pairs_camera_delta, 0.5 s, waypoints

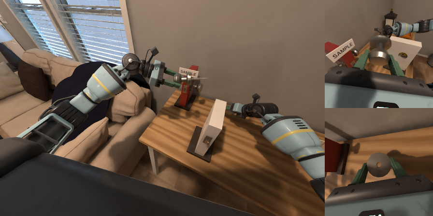R 435 13 693, -10 1 100, 95 31 9, 63. L 69 -126 491, 95 26 20, -12 84 -52, 54. Base. Camera 576, 0 -70 -71

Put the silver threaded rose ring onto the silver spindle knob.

R: position x=-39 y=+30 z=-69 rotation rx=+19.9 ry=-24.2 rz=+11.9 grip=-10 | L: position x=-7 y=+61 z=+16 rotation rx=-7.2 ry=+1.9 rz=+11.3 grip=-9 | base forward=+0 left=+0 turn_left=+0.0
